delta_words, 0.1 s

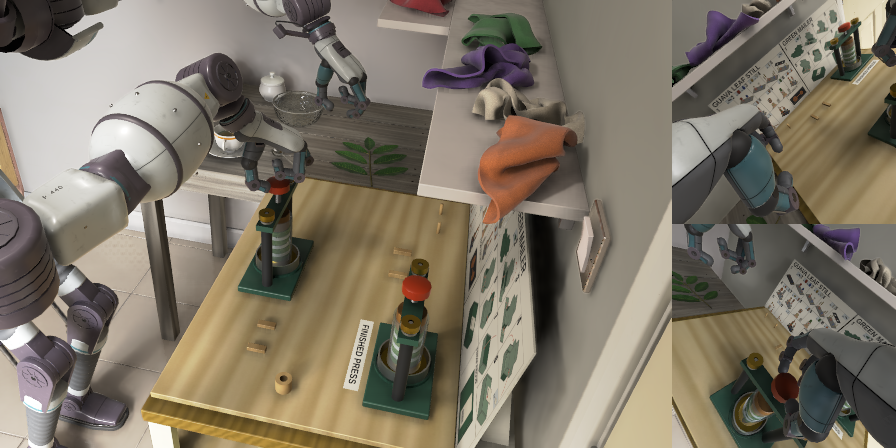R -76 627 984, -1 100 1, 97 0 22, 17, tips 9 33 135, 39 85 136, 8 56 87. L 45 610 1279, 1 100 -1, -84 1 54, 21, tips 25 -29 133, 25 -87 135, 9 -55 92. Base. Camera 841, 3 58 81, 100 -6 0

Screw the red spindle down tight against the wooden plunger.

R right 1 down 1 away 1 close 12t513504496i490494496m500500500 L right 1t500500500i501499500m500500500 B500500500
